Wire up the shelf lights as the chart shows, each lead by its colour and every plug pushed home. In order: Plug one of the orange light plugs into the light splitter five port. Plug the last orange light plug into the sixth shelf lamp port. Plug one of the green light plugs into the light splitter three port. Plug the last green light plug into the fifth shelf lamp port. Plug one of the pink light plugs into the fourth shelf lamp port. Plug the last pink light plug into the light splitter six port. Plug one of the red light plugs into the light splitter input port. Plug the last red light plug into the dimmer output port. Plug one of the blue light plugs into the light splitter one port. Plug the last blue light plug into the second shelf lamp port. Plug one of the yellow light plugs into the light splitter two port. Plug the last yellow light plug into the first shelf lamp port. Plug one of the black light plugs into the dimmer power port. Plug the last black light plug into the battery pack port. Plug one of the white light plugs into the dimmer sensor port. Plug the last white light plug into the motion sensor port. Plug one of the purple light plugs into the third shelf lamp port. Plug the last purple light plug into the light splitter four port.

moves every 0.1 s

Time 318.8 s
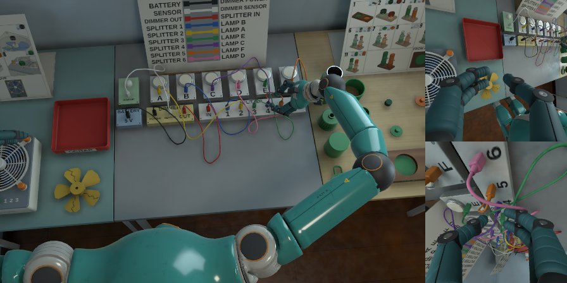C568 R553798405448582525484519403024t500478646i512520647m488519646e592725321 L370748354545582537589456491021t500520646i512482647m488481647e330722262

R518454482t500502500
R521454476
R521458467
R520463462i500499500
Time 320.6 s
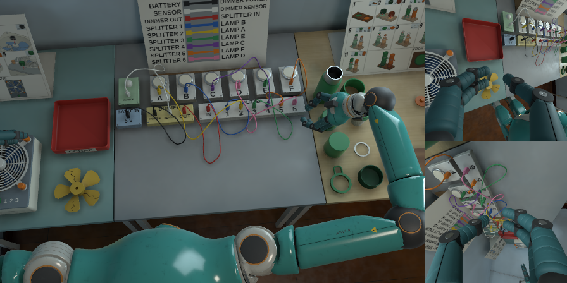C568 R570767377448582524484519403021t500480646i512519647m488519646e602718288 L370748354544582537589456491021t500520646i512482647m488481647e330722262

done
